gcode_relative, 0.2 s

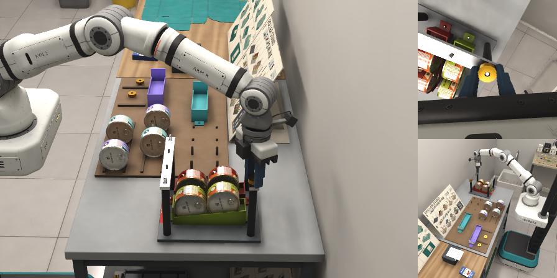R 728 -271 188, 0 0 -100, 49 -87 0, 27. Base. Camera 616 -1439 1044, 0 84 -54, 100 0 1

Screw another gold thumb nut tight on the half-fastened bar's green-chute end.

G91 G1 X-0.3 Y0.2 Z-0.2 A0.0 B0.0 C-21.8 S22.4
